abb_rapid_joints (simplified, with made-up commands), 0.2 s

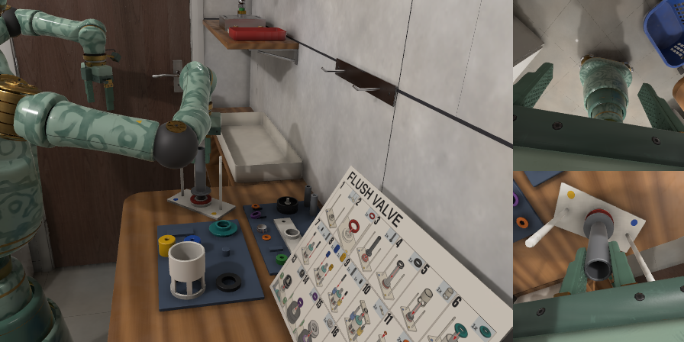R joints 79 55 -62 105 130 -131 48, 478 -301 141, 1 0 -100, -71 70 0, 27. L joints 122 38 -106 108 -104 101 -145, 456 162 201, 0 0 -100, 0 -100 0, 110. Torso joints 316. Base. Camera -232 -1150 594, 68 61 -40, 68 -73 3
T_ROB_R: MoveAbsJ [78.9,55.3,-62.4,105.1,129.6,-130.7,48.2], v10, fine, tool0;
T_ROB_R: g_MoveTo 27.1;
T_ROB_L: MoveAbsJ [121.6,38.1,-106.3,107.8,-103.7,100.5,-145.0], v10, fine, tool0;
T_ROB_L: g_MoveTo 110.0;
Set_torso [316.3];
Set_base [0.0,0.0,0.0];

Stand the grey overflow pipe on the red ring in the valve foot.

T_ROB_R: MoveAbsJ [78.5,55.2,-62.3,104.9,129.2,-130.5,47.9], v20, fine, tool0;
T_ROB_R: g_MoveTo 21.1;
Set_base [-0.1,-0.1,0.0];
